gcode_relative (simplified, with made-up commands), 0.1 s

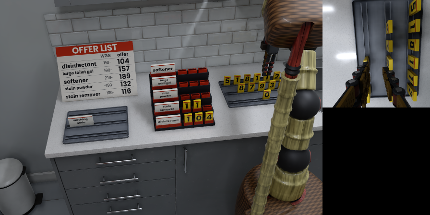R 547 -305 174, 1 1 -100, 94 -35 0, 26. Base. Camera -540 814 1142, 70 -33 -63, -45 -89 -3

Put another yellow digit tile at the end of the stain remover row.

G91 G1 X0.0 Y-23.5 Z-5.1
